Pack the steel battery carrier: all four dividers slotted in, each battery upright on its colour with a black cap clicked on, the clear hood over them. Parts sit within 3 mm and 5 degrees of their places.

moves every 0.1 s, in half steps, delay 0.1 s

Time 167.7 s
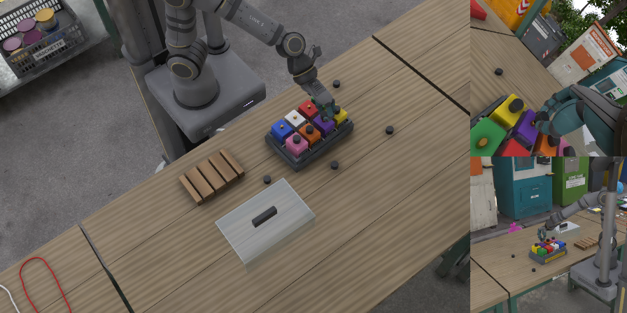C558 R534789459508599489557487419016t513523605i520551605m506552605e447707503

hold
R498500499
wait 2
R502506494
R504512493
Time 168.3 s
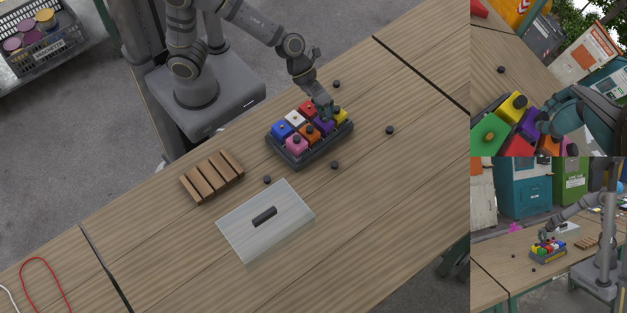C558 R533790460507599490557487419016t513523605i520551605m506552605e447707503

R504516493
R501516496
R499512498
hold
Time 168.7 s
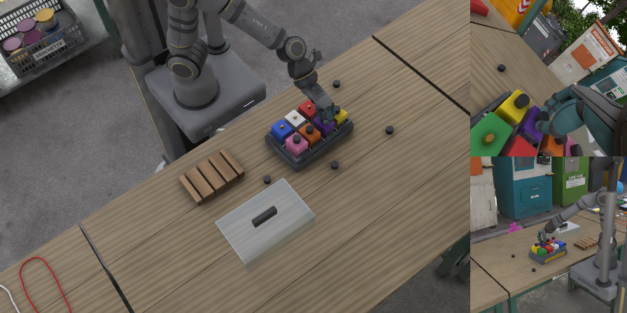C558 R534793459507599490557487419016t513523605i520551605m506552605e449708502

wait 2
Rt500506499i500498500m500497499
Rt499500500i500499500m500499500
Rt500499500i500501500m500501500
Rt500498500i500502500m500502500
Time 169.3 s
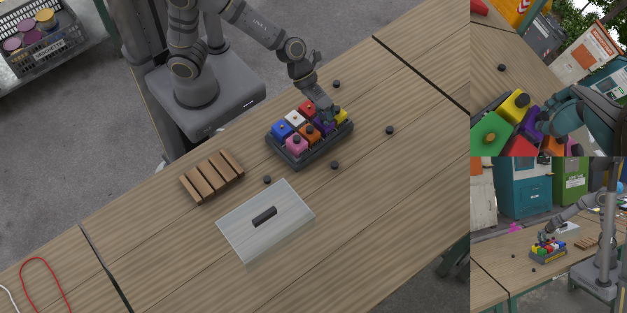C558 R534793459507599490557487419017t513523605i520552606m506552605e450708502

Rt500498500i500503500m500502500
Rt500497500i500503500m500503500
Rt500494500i500508500m500508500
Rt500496500
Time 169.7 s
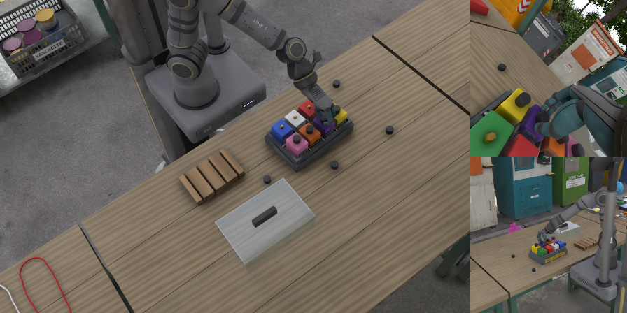C558 R534793459507599490557487419023t513520605i520555606m506555605e450708502

hold
hold
hold
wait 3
R501486498
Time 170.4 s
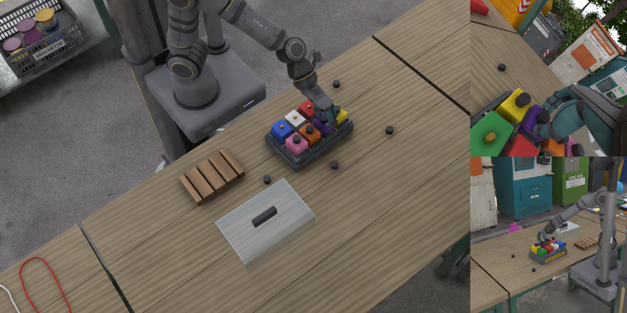C558 R534793459507599490557487419032t513517605i520561606m506562605e450708502

R501460498
R521446498502496501500
R560450501505488504500
R601468503507480506500
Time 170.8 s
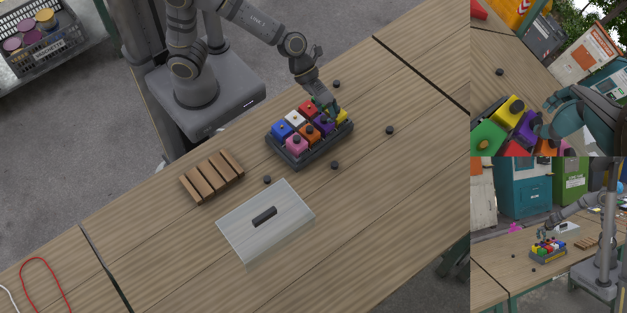C558 R536787459507599490558488419033t513517605i520561606m506562605e448707503

R630484505508474507500
R634500504507472506500
R634516504507470504500
R618538502507474504500
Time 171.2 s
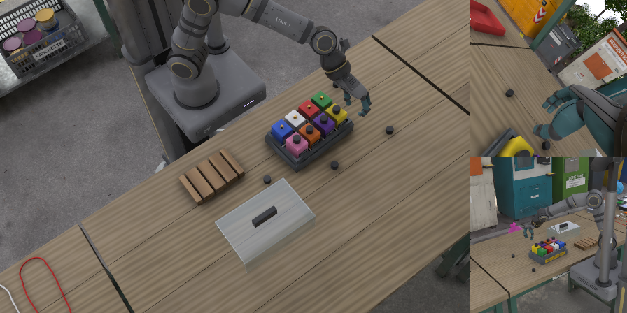C558 R555784461504600495568494427033t513517605i520561606m506562605e462711499

R598562502505478504500
R577582500503484503500
R566592501504486501500
R554586501504488501500
